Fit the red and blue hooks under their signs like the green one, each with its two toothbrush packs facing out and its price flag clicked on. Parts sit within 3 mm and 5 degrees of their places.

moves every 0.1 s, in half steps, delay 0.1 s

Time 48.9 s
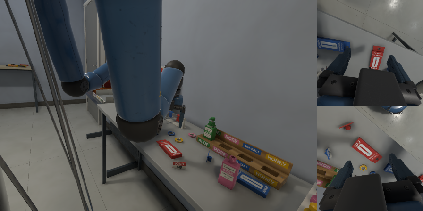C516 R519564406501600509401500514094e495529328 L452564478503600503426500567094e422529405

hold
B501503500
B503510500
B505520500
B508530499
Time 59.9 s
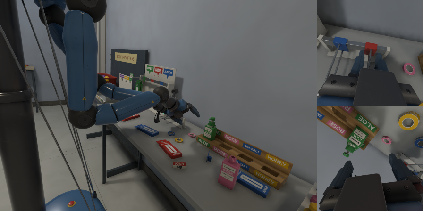C516 R551568442572558539431563536094e440552382 L541585491569554549558500418030e422536463

hold
L498500499500500500470
hold
hold
hold
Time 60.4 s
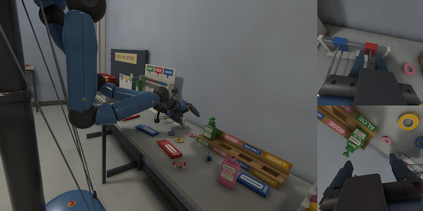C516 R551568442572558539431563536094e440552382 L540585491569554549558500418028e422536463

hold
hold
hold
hold
R503500495497498498468 L500490500
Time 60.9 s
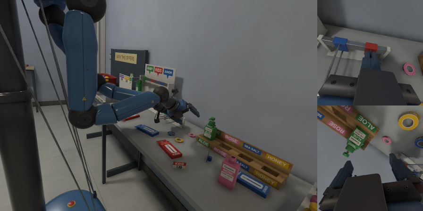C516 R551568442572558539431563536094e440552382 L540585491569554549558500418004e422536463

R508500486491494495500 L500478500
R515500478483490493500 L498460503
R520502472475484491500 L495444509497500498500
R525504468474482490500 L484438523491500495500
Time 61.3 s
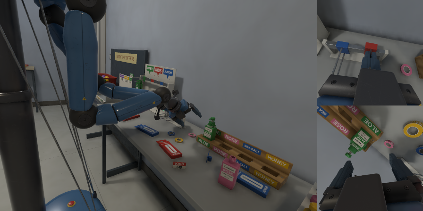C516 R554568437572559538432570522080e441552383 L540577492569555548558499418004e420537463

R525502468472482489500 L469440538483500493500
R525502468472482489500 L456442553478500490500
R524502470472480489500 L447444564475500491500
R524502470471480490500 L441450570477500492500
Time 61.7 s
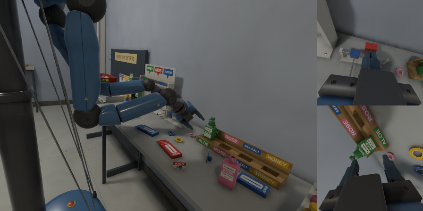C516 R560569430572560536437577496062e444552384 L531564503572557539557482420004e410543469

R523504472471482490500 L439452571482500492500
R523504472471482490500 L438456573489498496500
R523504472473480491500 L437458574494498499500
R522504473473480491500 L437460577499500502500
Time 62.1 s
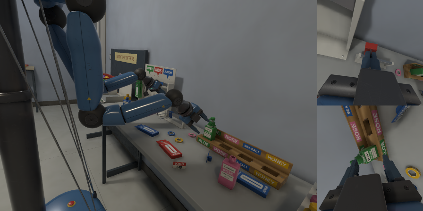C516 R565570424571563533445578470062e448552385 L517554519574558533556472422004e402546474

R524504474471480490500 L436462579504500505500
R524504474470480492500 L438462580509500505500
R521504475472480493500 L440464581512500507500
R520504477472480493500 L442462585517498510500
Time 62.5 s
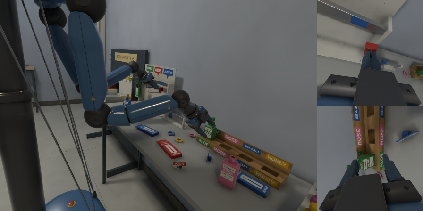C516 R570571418570565530457572445062e453551386 L503546537572559536557479420004e398546479

R522504478472480493500 L443460587520498509500
R522504478472480493500 L444458586520500509500
R520504477472480493500 L447458585518500508500
R519504479472480496500 L450460584515498506500
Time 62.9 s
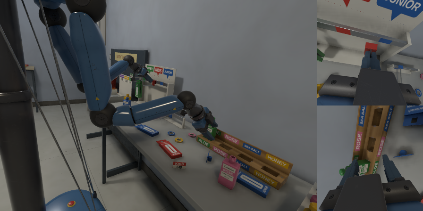C516 R575572413569568526471559425062e458551386 L491537556568558545558495418004e398544486

R517502482474482497500 L455462575510498506500
R512502486481486496500 L465470556
R508502491488492498500 L479480536
R503500495 L491490516
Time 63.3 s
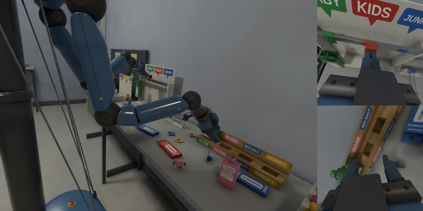C516 R578573410568570523481547414062e461550386 L483531569566558548558500419004e399542493

L498496503
hold
hold
R500500500 L505500503
L514502508
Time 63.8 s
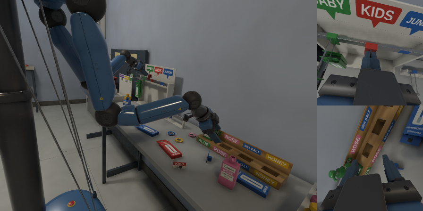C516 R578573410568570523481547414062e461550386 L483530570566558548558500419004e399542494

L523504516503500499500
L530506520
L527510518
R500498500500498500500 L520514514
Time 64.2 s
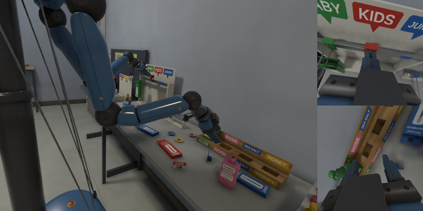C516 R578573410568570523481547414062e461550386 L489532574566557548558501419004e402539496

L509520508500502500500
L502524501
L500524500
L500522500
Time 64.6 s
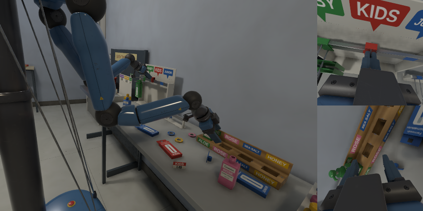C516 R578573410567570524482547414062e461550386 L490537575567557548558501418004e402540495

L500518500
L500512500
hold
hold
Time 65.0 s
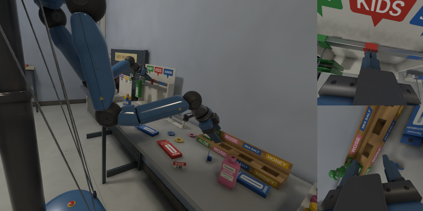C516 R578573410567570524481547414062e461550386 L490540575567557548558501418004e401541494

L500502500499500502526
hold
L500502500500500500500
R500500500
hold
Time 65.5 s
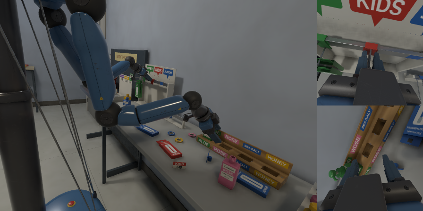C516 R578573410567570524481547414062e461550386 L490540575567557548558501418030e401541494

hold
L498496499
R503502495496498500500 L498488496
R509504489491494499500 L494480494
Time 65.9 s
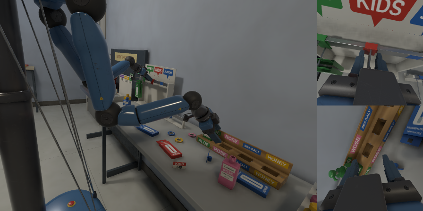C516 R578573410567570523482546413062e462550386 L490539574567557548558501418030e401541494

R513506482483488497500 L489466487
R518508476476482498500 L491458476
R520508472473478498500 L503468455
R520508472472478500500 L517488438
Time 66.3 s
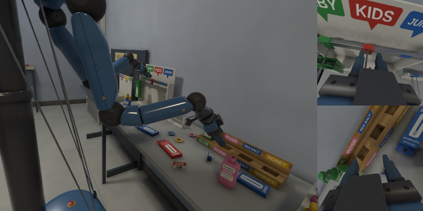C516 R582575405566573520494531405062e466549386 L489532569567557548558501418030e401541493

R519510474472478500500 L532508424498500499500
R518508476472478500500 L541522415496500500500
R517508478470478499500 L542532414492500498500
R516506479470476499500 L541540415489500496500
